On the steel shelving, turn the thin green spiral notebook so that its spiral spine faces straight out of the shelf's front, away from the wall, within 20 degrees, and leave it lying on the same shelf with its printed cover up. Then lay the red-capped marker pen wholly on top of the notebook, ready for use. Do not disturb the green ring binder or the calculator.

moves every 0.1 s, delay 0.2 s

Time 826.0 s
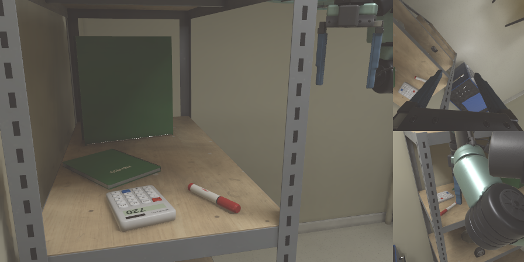C516 R574524417500600500585500447080e641495416

hold
R499502501500499500500
R497505502500497501500e503497502
R493511504501494502500e504498501
R490517507501490503500
R484523510501486504500
R478529511502482506500
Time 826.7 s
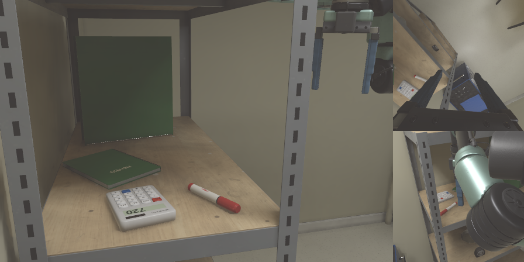C516 R572527418498600501588502453080e641494416

R471534513503478507500
R465536515505474507500
R460535515506472508500e485510496
R456533514506471508500e482509497
R454530513507472508500e478511497
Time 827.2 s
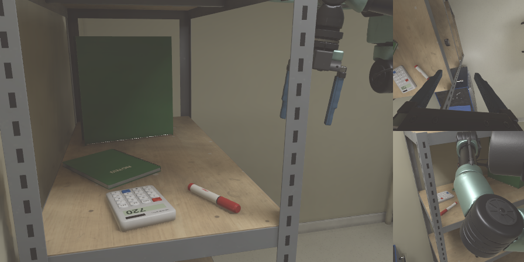C516 R557545425486599503599514493080e638500414

R451527512509472508500e474512498
R449524511510472508500e471511500
R448520509510473508500
R446517508510474507500
R445515508511474507500
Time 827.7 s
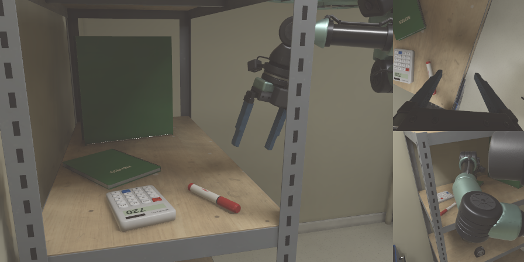C516 R530560433470595507585523547080e625506413

R445513508512475507500e465512509
R444511507512476506500e465512512
R444508506512476506500e463514515
R444506505513477506500e464513518
R449506505512480505500e466498522
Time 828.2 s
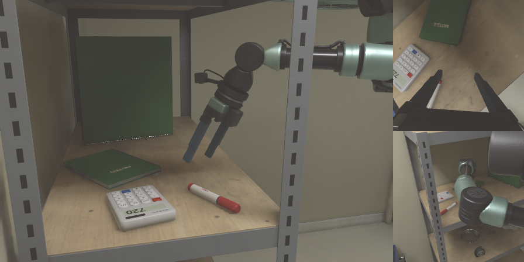C516 R500568437456589510551515585080e604513417

R456505505510484504500e469478527
R462500502509486504500e473476528
R467497500507487504500e477488525
R474498501506490503500e481498520
R483499501504494502500e488501513
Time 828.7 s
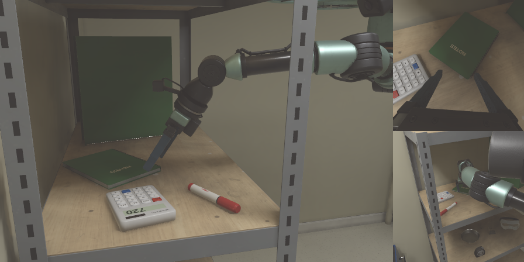C516 R476571440446584512520498598080e586510431

R490499500502497502500e494501506
Re498500502
R498499500
R499499500500500500500
hold
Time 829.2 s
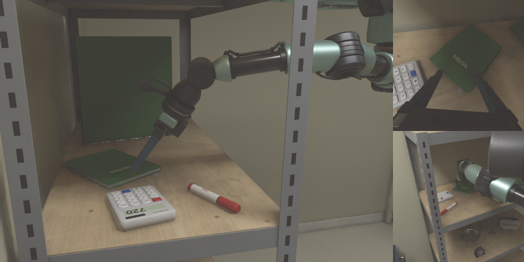C516 R469571441443581512512493599080e580510437

hold
R501505501
R503510502e501498499
R503514501e501498500
R501514500
R500512501
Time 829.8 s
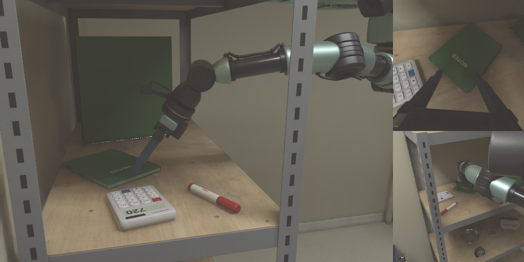C516 R469573441443581512511493599080e580510437

R500509500
R501510501500502499500
R502510501499504499500
R505510503498508498500
R510510505498513497500
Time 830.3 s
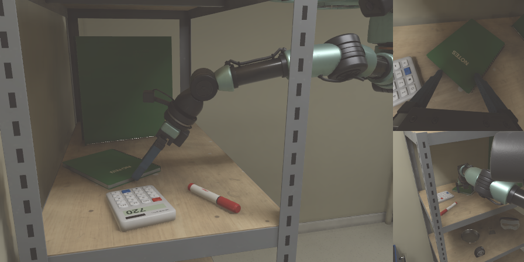C516 R469576441442580514513492599080e580512436

R520510506498516495500
R529510506497518493500
R535510505496519490500
R538511502494518488500
R538511498493517487500e503492499
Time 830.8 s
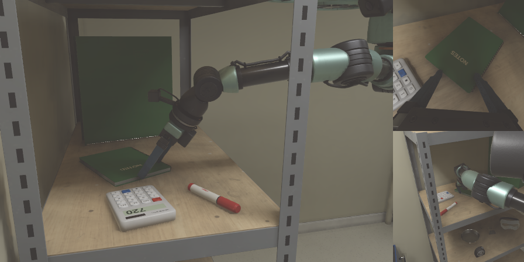C516 R476576443449582525533492594080e583514433

R536511495492516487500
R534511492492515486500
R531511490491514486500
R526511490491511488500
R522511491492509489500
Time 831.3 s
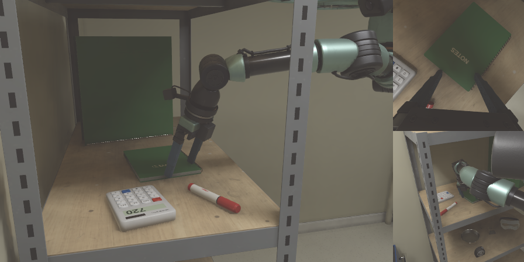C516 R494576442474593526558493581080e585509432

R517511492495507491500
R512511495497504493500
R506510496497502496500
R503509497
hold
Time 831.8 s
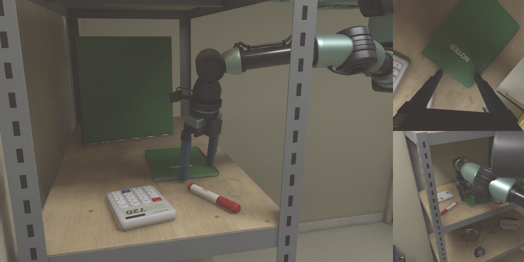C516 R503577439491598519567492573080e584508434

hold
R502507497
R502504497
R502498497
R502491494498501500485
R504483481496503501500
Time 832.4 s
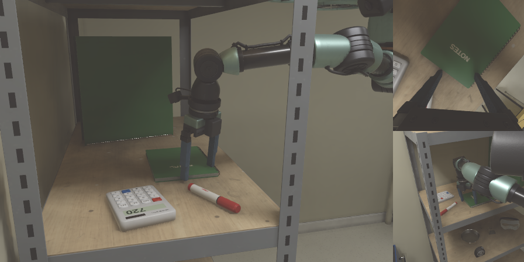C516 R503577439492598518568492573080e583508434

R508480465492504501468e505486499
R511486453490505500500
R511495450489505499489
R510502454490505499500
R507504462492504500500
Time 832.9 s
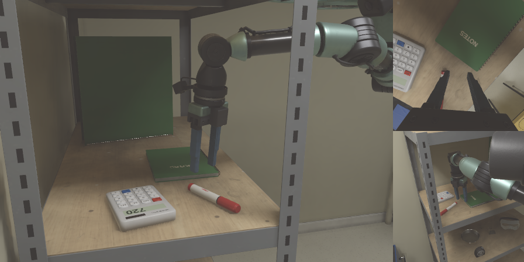C516 R507569425493599508572500570041e585504434

R504503475494502500500
R502502487496501500500
R501501494498501500500
R500501497
hold
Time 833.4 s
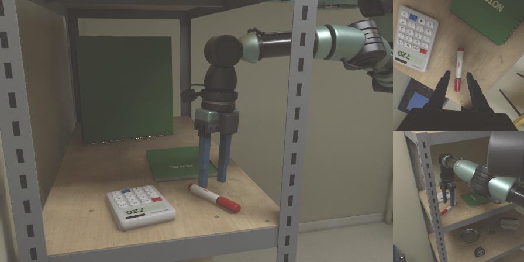C516 R510571407493600495576508565040e587505432

hold
hold
R501504500
R502509500499499500500
R501514500500498500500
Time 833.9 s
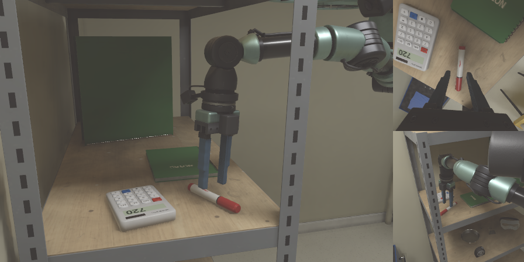C516 R510571406493600495576508564040e586506432

R501516499e499503499
R500513500e499502500
R500507500
R500504500
hold
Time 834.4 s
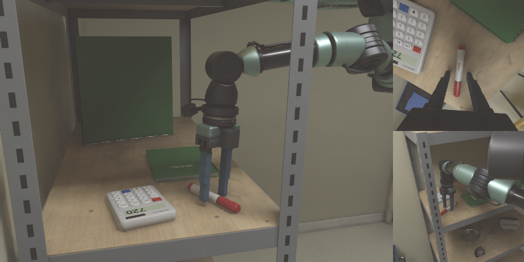C516 R511578406494600495575508566040e587507431

hold
R500499500500500500460
hold
R500500500
hold
hold
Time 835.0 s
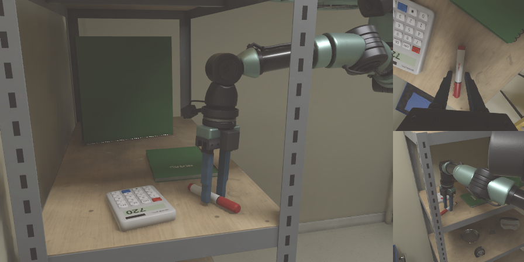C516 R511578406493600495575508566023e587507431

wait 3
R500497500
R499493502
R495487513500502500500
R490483526500506500500
R486485539500510500500
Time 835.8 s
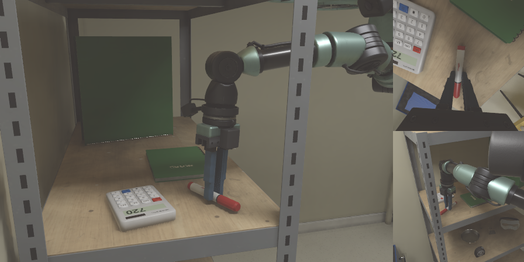C516 R511577407494600495575508566016e587507431

R483488547500513500500
R481492549500514500500e486492518
R481496549500514500500
R481499550500513500500
R482502550500513500500
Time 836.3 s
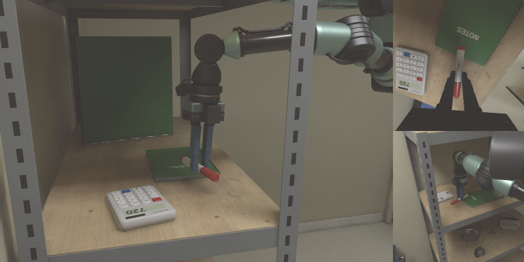C516 R503570428493600496586509550016e582502438

R483503547500512500500
R484503542500511500500
R489503529500508500500
R494503517501504501500
R497501508501502501500
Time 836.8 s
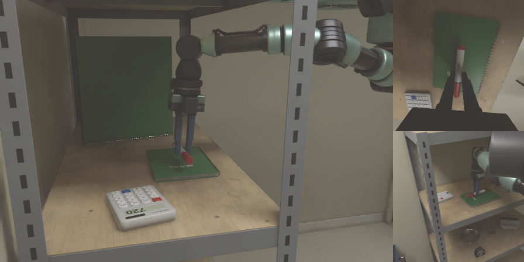C516 R493570454492600497596508528016e573504449

R499500503500501500500
hold
hold
R500503500
R500506500
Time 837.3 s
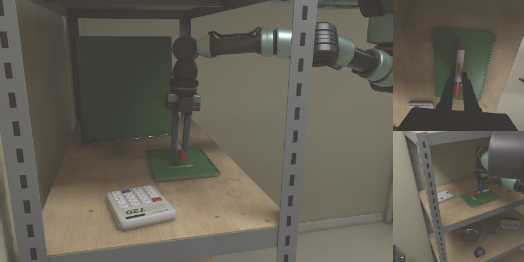C516 R492571459491600498597509524016e572505452

R500508500e499500501
R500508501
R500506501500501500500
R501504500
R500502500
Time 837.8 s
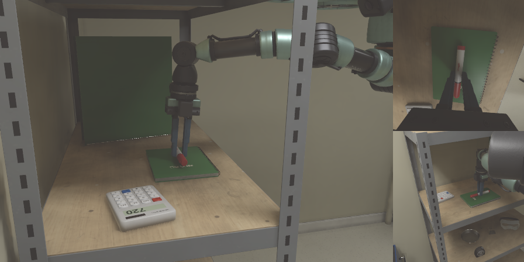C516 R491575459492600498597509524016e571506452

R500501500
hold
hold
R500501500500500500521
hold
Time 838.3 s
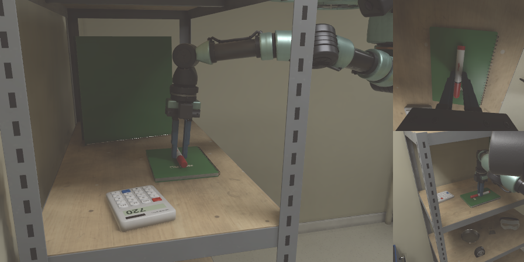C516 R492575459492600498597509523016e571506452

hold
hold
R500498500
R500495500
R501488500
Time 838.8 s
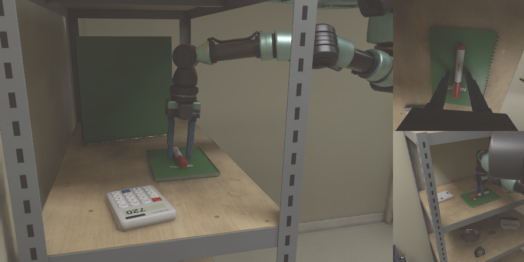C516 R492575459492600498597509523037e572506451

R502481500
R512482500500500500512
R530489501e524484471
R543496504500500500519e532489461
R549501508e533497461
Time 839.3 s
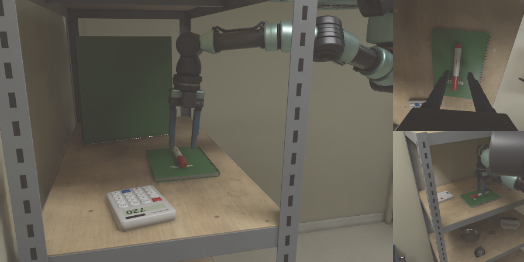C516 R496568459492600498597509523049e574502450

R551503513500500499517e532505464
R551502516e529509469
R550498517e528506475
R546491514e525504481
R539486510e522500486
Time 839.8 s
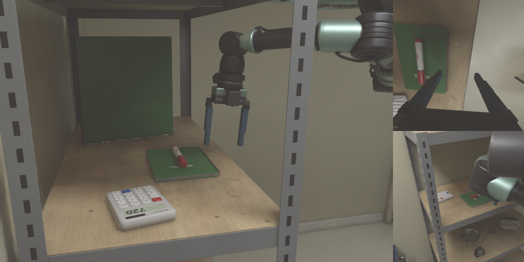C516 R523568465491600497597509523080e591501429

R525485505
R513487502
hold
hold
R500500500
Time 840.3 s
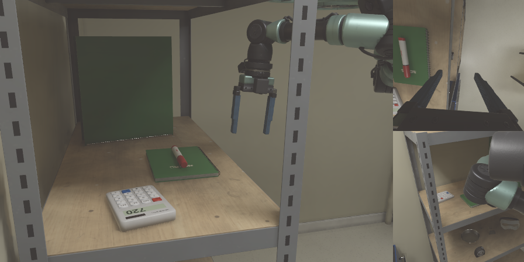C516 R538561469491600498597509523080e602500423

hold
hold
hold
hold
hold
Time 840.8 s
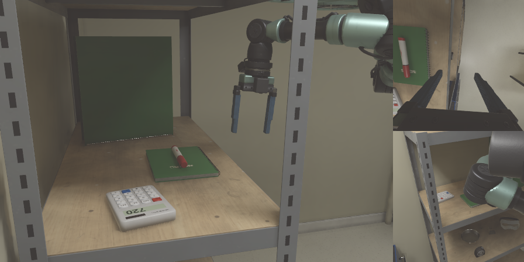C516 R538561469492600498597508523080e602499423

hold
hold
hold
hold
hold
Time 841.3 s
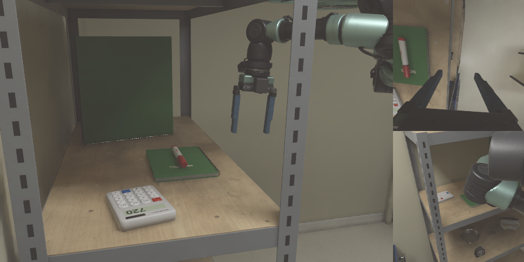C516 R538561469492600498597508523080e602499423

done
